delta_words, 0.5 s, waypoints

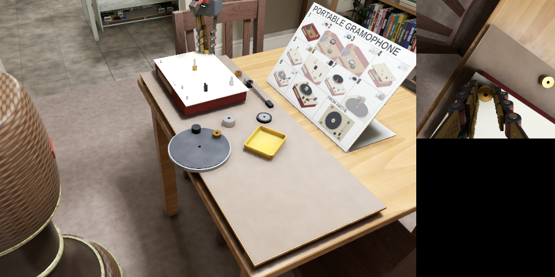R -2 546 1141, 0 100 0, 88 0 -48, 23. Base. Camera 658, 0 65 76, 100 0 0

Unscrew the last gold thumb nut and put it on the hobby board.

R left 1 away 1 ccw 65 close 4 B500500500
